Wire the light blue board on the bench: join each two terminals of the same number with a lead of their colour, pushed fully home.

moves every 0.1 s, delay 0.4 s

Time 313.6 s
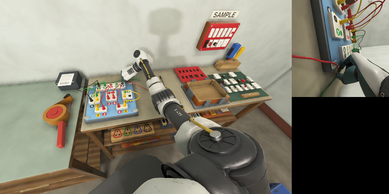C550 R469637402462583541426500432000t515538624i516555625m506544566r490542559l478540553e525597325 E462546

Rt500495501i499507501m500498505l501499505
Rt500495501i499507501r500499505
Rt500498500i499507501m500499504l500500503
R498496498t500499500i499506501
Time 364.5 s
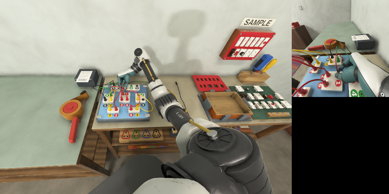C550 R470623365490574433402502518000t517536626i517552626m507545563r490543556l478542551e529602322 E462546

Rt499497499i499508499m499500502r500498503l500499503
Ri500503500m500500502r500499503l500499503
Rt500499500r500500502l500499504
R500498499t500504501i500498501r500501503
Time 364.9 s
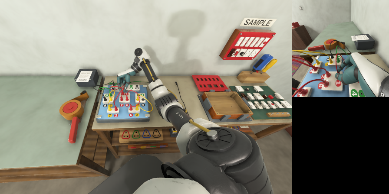C550 R470623365489573433402502518001t515534625i516557625m507543571r490541561l479540555e529602322 E462546

R501489499t500502500l500500501
R502478500501501499500t500505499i500495499m500500499r500501500l500500499
R503465502504503499500t500501500i500499500m500500501r500501500l500500499
R505456503508506498500t501505499i501496499m500500499r500500499l500500499
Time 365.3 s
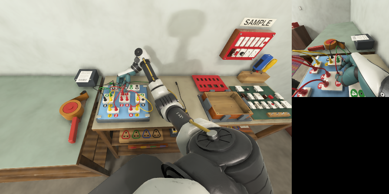C550 R470623365489573433402502519005t515532624i516562625m507543574r490539565l479539559e529602322 E462546

R508447505512511495500t501507498i501494498m500500497r500500497l500500497
R512442507515516492500t500499500i500500501m500500501r499500500l500500501
R518442511516519492500i499503501m500500502r500500501l500500501
R524448516516520492500r500500502
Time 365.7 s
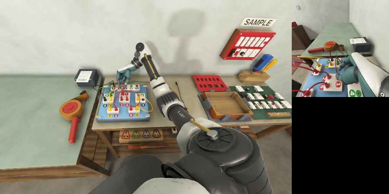C550 R471613366488576436402503522000t515536624i516558625m507543574r490540566l479539559e531600323 E462546

R532463523515520490500
R538477529515521489500
R540490533514521488500
R541497534513520486500
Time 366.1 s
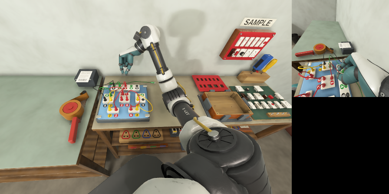C550 R477591372484589458411505545000t515537624i516557626m507543574r490540566l478539559e537596326 E462546

R539505533512520484500
R535515529511520483500
R527529523509520482500
R520542517507519482500
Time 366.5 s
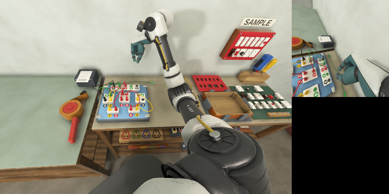C550 R493583386490598482430506571000t515536624i516558625m507543575r490540566l478539559e542591329 E462546

R511550511507518481500
R506553506507518481500
R503555503507517480500
R503555503508516480500
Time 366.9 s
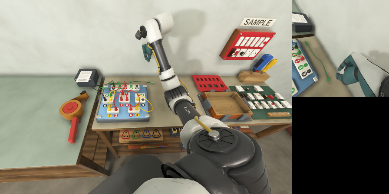C550 R507592399510599496456508589000t515536624i516558625m507543575r490540566l478539559e539594327 E462546

R502551503508513481500
R502546502506510484500
R502536501504506490500
R502526501502502495500
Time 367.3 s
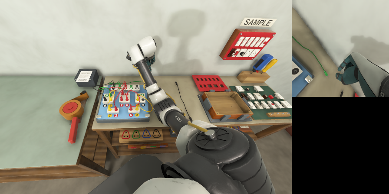C550 R512613402535593500482507598000t515536624i516558625m507543575r490540566l478539559e528606318 E462546

R502514500
hold
hold
hold
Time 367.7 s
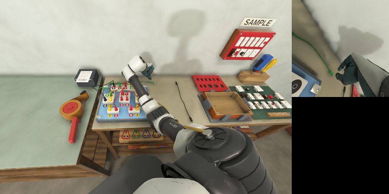C550 R514630404552585501496501600000t515536624i516558625m507543575r490540566l478539559e521612310 E462546

hold
R495506502501503500500
R491513505501505500500
R492515504
R497513501
R500509499
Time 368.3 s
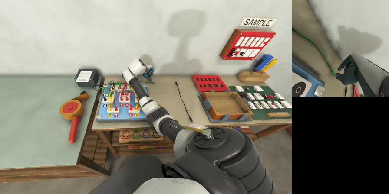C550 R514633404553585502496501600000t515536624i516558625m507543575r490540566l478539559e521613310 E462546

R502506499
R506503499500498500500
R510501499500496500500
R513499499500495501500
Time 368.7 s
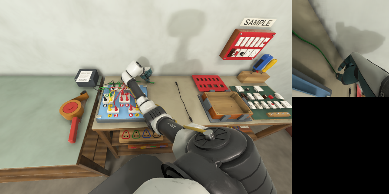C550 R512639406553585500500500600000t515536624i516558625m507543575r490540566l478539559e517612310 E462546

R515498499500494500500
R518498499500494500500
R519498500500495500500
R522498501500494500500
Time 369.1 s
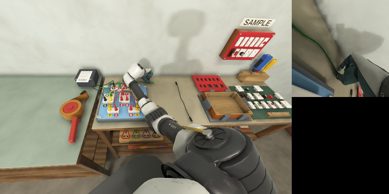C550 R514641406553585501497500600000t515536624i516557625m507543575r490540566l478539559e520613310 E462546

R524498501500494500500
R526498501500494500500
R528499502500493500500
R528499502500493500500
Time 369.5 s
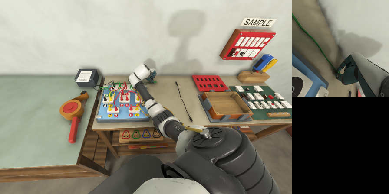C550 R521641407553585506489500599000t515536624i516557625m507543575r490540566l478539559e528616308 E462546

R528499502500493500500i500501501
R528499502500494500500
R527499503500494500500
R524499503500495500500i500501500
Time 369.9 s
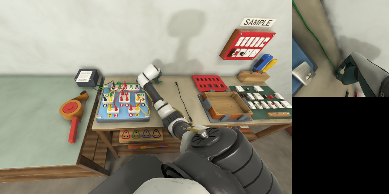C550 R531641408552585511480500598000t515536624i516557625m507543575r490540566l478539559e541616308 E462546

R522499503500497500500
R519499503
R517499503
R516499503
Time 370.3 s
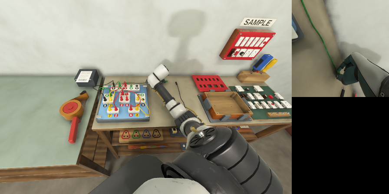C550 R543641410551585516471500596000t515536624i516558626m507543575r490540566l478539559e555614307 E462546

R515498503
R508495501
R500490498t500497500i499504499
R495481497
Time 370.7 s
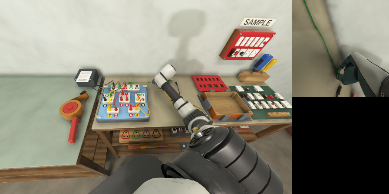C550 R551641412550585517468500595000t515536624i516558626m507543575r490540566l478539559e563611307 E462546

R495476497i500502500
R497482498
hold
hold
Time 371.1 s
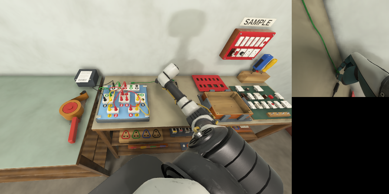C550 R554639412550585517468500595001t515535624i516559626m507543575r490540566l478539559e566608307 E462546

R500498499
R500497499501499500500
R503495500502496497500
R507495501502494495500
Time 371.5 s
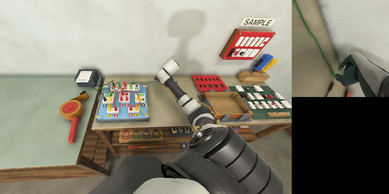C550 R553633412550585517468500595004t515533624i516561626m507543575r490540566l478539559e567607309 E462546

R509498501502495495500
R509501502501497497500
R506502501
hold
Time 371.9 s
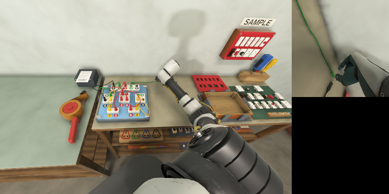C550 R554633412552583520465500594004t515533624i516561626m507543575r490540566l478539559e569607308 E462546

hold
hold
hold
hold
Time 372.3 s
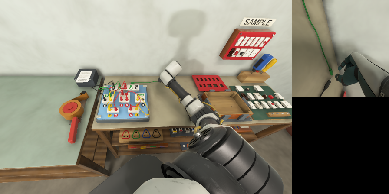C550 R557633414554581523461500592004t515533624i516561626m507543575r490540566l478539559e571605308 E462546

hold
R496502498503502495500
R493506497506504490500
R491508497507506488500
R491508497507506487500
R491508497506506487500
R492508497506505488500i500499500
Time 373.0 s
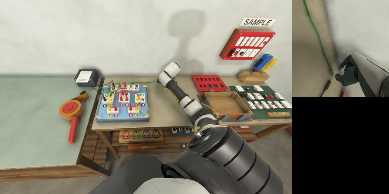C550 R556634414558578524463499593004t515533624i516561626m507543575r490540566l478539559e569607307 E462546

R494508498504503492500t500505499i500495499m500500498r500500499l500500499
R498509499t500504500i500496500m499500500r500501500l501500500
R500506499i500497499m500500499r500500499
R501503499i500500501m500500501r500500501l500500501
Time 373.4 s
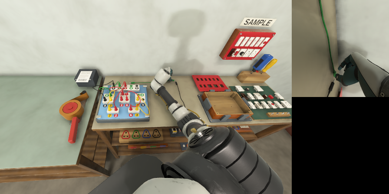C550 R554638413573564525471497596004t515533624i516561626m507543575r490540566l478539559e557615305 E462546

R503501499t501502499i501497499m500500499r500500499l500500499
R506500499t501504499i501495499m500500497r500500497l500500498
hold
R503500499m500500497r500500497l501500497
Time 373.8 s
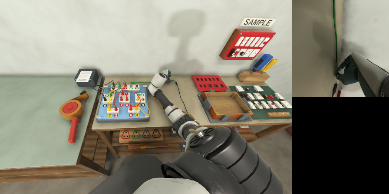C550 R553641413576560525472496596000t514536624i516557625m506543574r490540566l479539559e551618304 E462546

Rm500500497r500500497
Rt501503499m500500497l500501498
Rr500501498
R502500498500500501500m500500498l500501499
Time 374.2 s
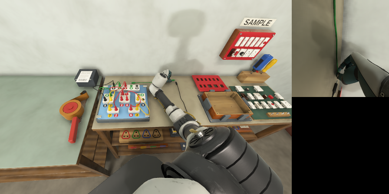C550 R554641413576560525472495596000t515538624i516555625m506543571r490540563l479539557e553617304 E462546

R502500498500500502500
R502497499499501506500
R503494499498501512500
R503488499497500515500
R501482498498499512500t500502500
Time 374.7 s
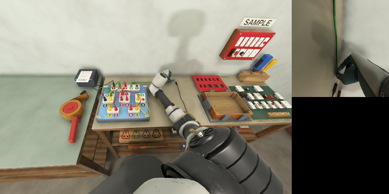C550 R554641413576560526472495596000t515538624i516555625m506544568r490541560l479540555e553617304 E462546

R500483498499500507500m500500501
hold
R499496499t501503499
hold
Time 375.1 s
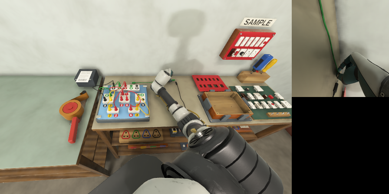C550 R555641413569569524473494596000t515538624i517555625m506544567r490541560l479540554e558615305 E462546

Rr499500501
hold
R498493498501499499500
R494484498501499498500
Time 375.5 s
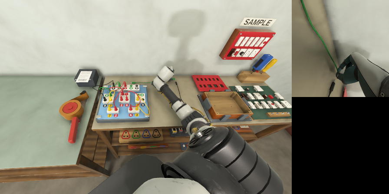C550 R554637413562575523474493596000t515537624i517554625m506544568r490541560l479540554e561613306 E462546

R490473497501497494500
R485465496502494488500
R481459494504492483500
R480456494505490479500
